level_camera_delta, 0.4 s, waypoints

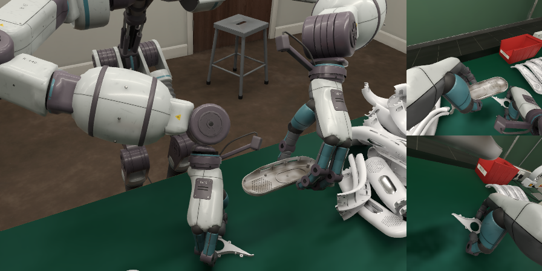R 30 655 526, 14 99 -4, -26 0 -96, 28, tips 24 25 134, 25 91 136, 8 54 93. L 176 472 557, -40 91 -9, -42 -9 90, 47, tips 22 -23 153, 30 -92 155, 6 -89 155. Camera 655, 0 58 81, 100 -1 0

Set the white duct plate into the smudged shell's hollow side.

R499503500500500500492t501505499i501495498m500500493 L500500500500500500485t500497499i500502499m500501500
